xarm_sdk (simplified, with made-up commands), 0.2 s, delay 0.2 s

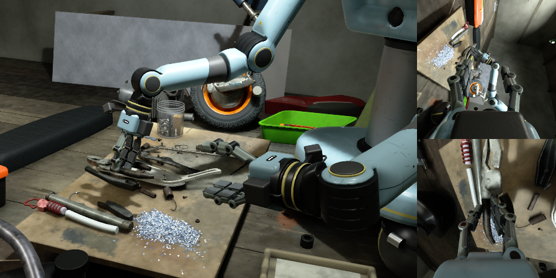R 687 -314 223, 37 7 -92, -82 -44 -36, 17. L 704 112 410, 22 -95 -20, 17 -17 97, 60. Camera 1052 601 698, -53 -76 -37, -83 55 6
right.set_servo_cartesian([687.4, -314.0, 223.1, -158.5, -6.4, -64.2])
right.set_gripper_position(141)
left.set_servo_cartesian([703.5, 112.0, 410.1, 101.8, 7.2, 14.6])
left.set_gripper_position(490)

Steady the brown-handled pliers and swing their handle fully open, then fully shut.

right.set_servo_cartesian([672.7, -362.1, 148.4, -157.5, -9.0, -61.2])
right.set_gripper_position(0)
left.set_servo_cartesian([703.5, 111.8, 410.2, 101.7, 7.1, 14.5])
